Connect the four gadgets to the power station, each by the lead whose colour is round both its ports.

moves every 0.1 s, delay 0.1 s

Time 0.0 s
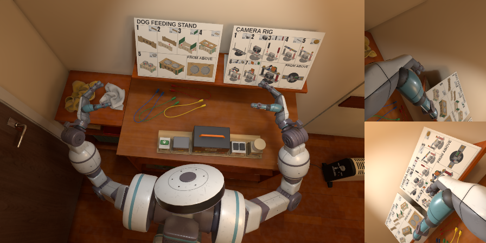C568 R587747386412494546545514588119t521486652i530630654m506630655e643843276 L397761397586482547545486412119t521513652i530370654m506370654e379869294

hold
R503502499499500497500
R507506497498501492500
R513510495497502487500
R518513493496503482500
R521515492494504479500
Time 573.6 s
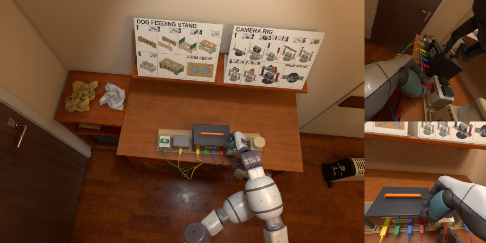C568 R558817349460590515538501593004t521540653i524575656m508554593e596783205 L579844334497539592599490507000t521456653i524428655m509445579e515833228

Rt502506499
L501501504
Rt501507499i499498500 L501502504
Rt501507498
L501503505
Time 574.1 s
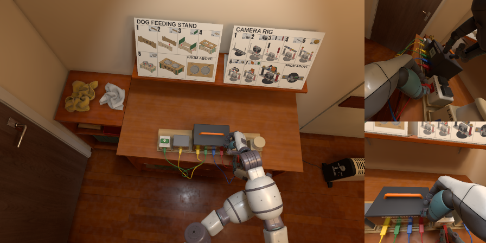C568 R558817349460591514538502593004t522541654i524576655m508554593e596783205 L579844335497539592599490507000t520455653i524428655m509445579e515833228

Le500494502
hold
Ri499497499 L500503505
Ri500497499
Rt501507498
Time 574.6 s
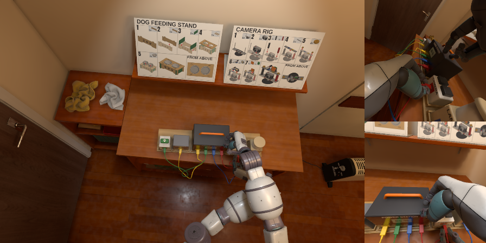C568 R558817349460591515538502593003t522541653i524576655m508554593e596783205 L579844335497539592599490507000t520455653i524428655m509445579e515831229

Rt501507498
Lt506463483i507537482
R500512502 Lt507457479i508542477
R500513501 L501503506t508456478i509543476m500499500
R500514501t500507498 L501503508500499499500t508457478
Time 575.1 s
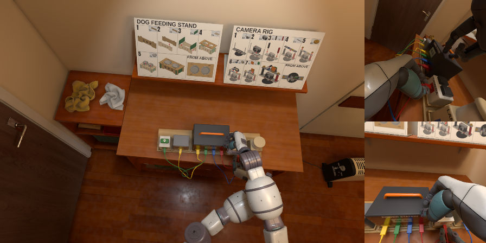C568 R558817348460591514538502593002t522542653i524574655m508554593e596783205 L579844335497539592599490507000t519454653i525428655m509445579e515831229

R500515501 L502503509500498498500t508457478
L502504510500498497500
L502504511500498497500
L501504512500498497500e512496495
Rt500505499 L501504512e511498495
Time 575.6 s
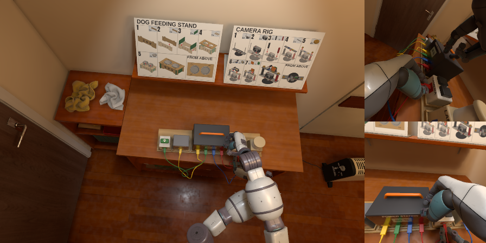C568 R558817348460590515538501593001t522543653i524575655m508554593e597784204 L580844336495539592598486511000t517453652i524427655m509444579e518830228

Ri499498500 L501505511499500499500
Rt499504499 L500505511
L500506511
L500506509500501501500
L499506506500502502500
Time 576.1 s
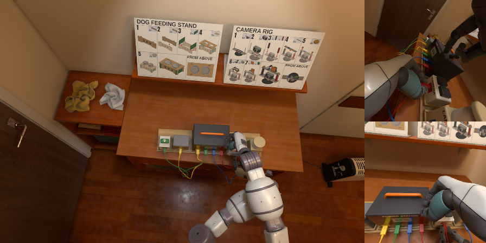C568 R558817348460590515538501593001t522543653i524575655m508554593e597784204 L580843336495539592598485512000t515451651i524426655m509444579e520830226

R500514503t499503500 L499506505500502502500e493500504
R500513503 Le494497504
R500512503 L500505505
Rt500503499
hold
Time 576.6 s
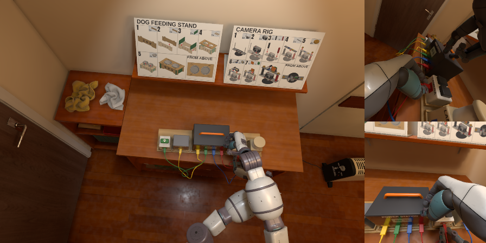C568 R558817348460590515538502593001t521542654i524573655m508554593e596783205 L580844336496539592599486510000t516452651i524427655m509444579e518830228

hold
Ri499500500 L501503505499500497500e504502497
Ri499501500 L500503505499499494500e507507494
L500503505500498491500e508510491
L500504506500498492500e507510492
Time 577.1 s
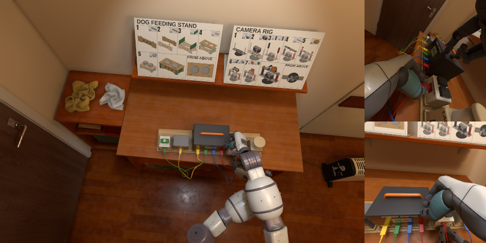C568 R558817348460591515538502593001t521542653i524573655m508554593e596783205 L580844336497540592598481511000t515452651i524427655m509444579e518831227

Rt501503498 L500504506500499494500e505506495
Ri499501500 Le503503497
Rt501503499
Ri499502501
hold
hold
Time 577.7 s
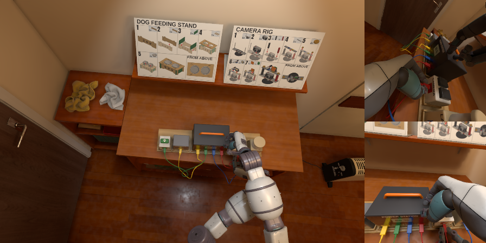C568 R558817348460591515538502593001t521542653i524573655m508554593e596783205 L580844336499539592596474512000t514451651i524427655m509444579e520835224

hold
R500513502 L502504506500499501500
R500515502i499503501 L503504506
L504504508500498502500e513491495
Rt502502500i499503500 L503504510e515492495
L503504512499499501500e515491495
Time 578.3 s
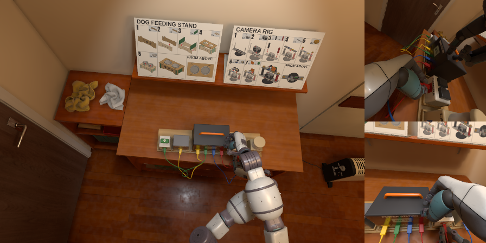C568 R558817348460590515538501593001t521543653i524574655m508554593e597784204 L580843336496539592596476515000t514451651i524426655m509444579e522833223

R500515502i499503500 L503505513e514491496
Rt501501500 L503506514500500500500
hold
L502507513
Rt499499500i499501501
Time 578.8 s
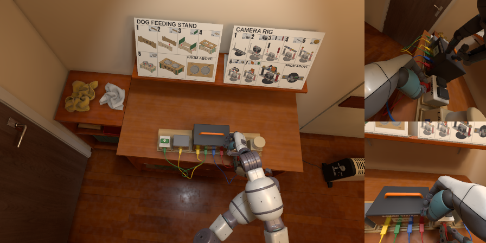C568 R558817348460590515538501593001t522543653i524575655m508554593e597784204 L581843337494540592596476516000t512448649i524424656m509444579e527831221

Rt499498500
Lt514465482i509548474
L500507509
L499507506
R500514503 L500507506500502501500e493502504
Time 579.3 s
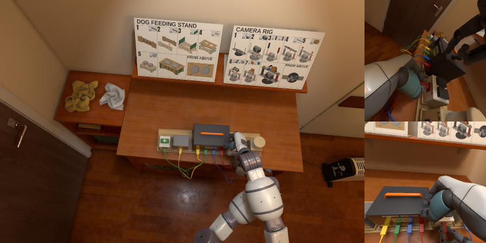C568 R558817348460590515538501593002t522541653i524574655m508554593e597784204 L581843337494540592596476516000t512447649i525424656m509444579e527831221

R500512503 L500506506e494499505
hold
hold
hold
Ri499504501 L499505505500502502500t514470486i507542479m500500499
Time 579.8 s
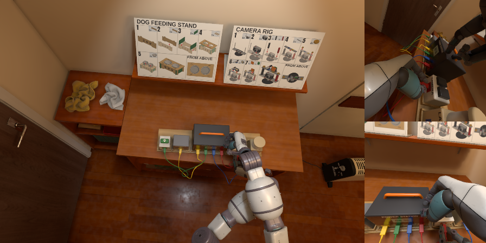C568 R558817348460590515538501593002t522541653i524573655m508554593e597783205 L580843337495539592596476515000t512447649i525425656m509444579e525832223

L498505503500503505500t513475490i506537484e490504504
L498506502499504507500t512479493i505532487e488503506
Ri499505501 L498505502499503508500t511481494i504529489e490500505
L498505502499502506500t511481494i505527490e493499504
Ri498506501 Lt510482494i504525491e495498503
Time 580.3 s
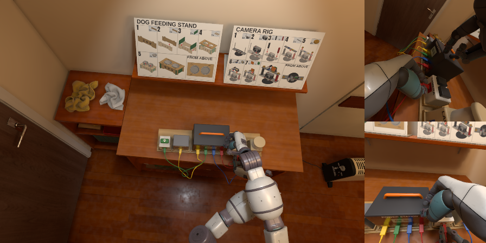C568 R559817348460591515538501593002t522541653i524573655m508554593e597783205 L580844337496539592598485511000t514451651i526426656m509444578e521833224

Li501524491
Rt499501500 L499504504500500501500t508483494i501523491
Rt500501500i498506501 L500504503t509483495
Ri498507501 L500504503t509483495i504522492
hold
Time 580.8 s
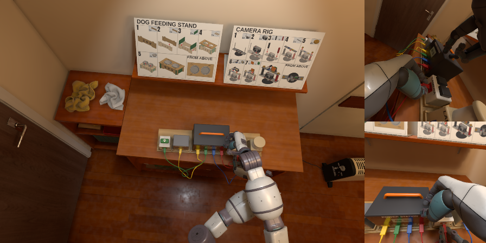C568 R558817348460591515538502593002t521541653i524573654m508554593e596783205 L579844337495539592599487510000t514453652i524426656m509444578e520833225

Rt500499500i498508502
R500508502t500495500i497512502 L499503499t509480493i504525490e496500502
R500503502t500492500i497516501 L499503493t509479493i504526490e489501505
R500495502t500494500i496517501 L498502483e482504507
R500487502i497514501 L498501473e482516502
